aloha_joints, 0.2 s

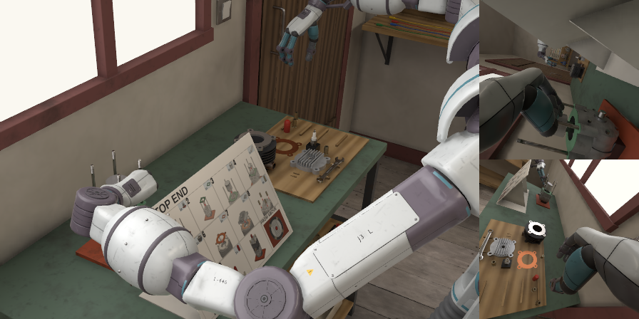R joints 57 84 -48 74 120 -71 -68, 577 -706 274, 0 0 -100, 65 76 0, 56, tips 21 20 153, 30 96 154, 6 96 155. L joints 58 33 -45 70 123 -66 -123, 789 88 179, 45 -62 -64, 48 77 -41, 0, tips 30 -54 100, 26 -60 154, 8 -55 93. Torso joints 549. Base. Camera 178 1207 1038, 25 -82 -51, -95 -31 3
[1.014, 0.575, -0.784, 1.222, 2.145, -1.149, -2.139, 0.00, 0.030, -0.054, 0.100, 0.026, -0.060, 0.154, 0.008, -0.055, 0.093, 1.000, 1.462, -0.840, 1.287, 2.103, -1.231, -1.191, 0.47, 0.021, 0.020, 0.153, 0.030, 0.096, 0.154, 0.006, 0.096, 0.155, 0.549, 0.000, 0.000, 0.000]

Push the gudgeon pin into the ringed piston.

[1.024, 0.567, -0.788, 1.206, 2.140, -1.155, -2.133, 0.00, 0.030, -0.055, 0.100, 0.026, -0.060, 0.154, 0.008, -0.055, 0.093, 1.000, 1.462, -0.840, 1.287, 2.103, -1.231, -1.191, 0.47, 0.022, 0.019, 0.153, 0.030, 0.096, 0.154, 0.006, 0.096, 0.155, 0.549, 0.000, 0.000, 0.000]
